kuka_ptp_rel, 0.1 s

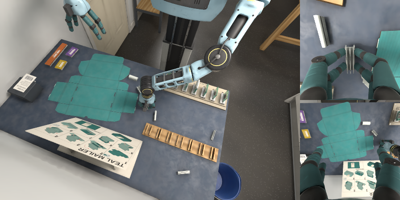R joints 92 93 -79 132 99 -100 -50, 333 -342 410, 0 0 -100, 0 100 0, 112, tips 19 -66 131, 19 66 131, -19 66 131, -19 -66 131. L joints 52 -3 -100 55 -119 64 -10, 406 -48 35, 0 0 -100, 19 -98 0, 13, tips 19 15 129, 19 -15 130, -19 -13 130, -19 16 130. Torso joints 882. Base. Camera 736 78 830, -41 -14 -90, -35 94 2

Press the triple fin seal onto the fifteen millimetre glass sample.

L: PTP_REL {A1 0.93, A2 3.76, A3 -0.70, A4 7.67, A5 -1.18, A6 1.42, A7 3.04}
L: GRIP(0.0)
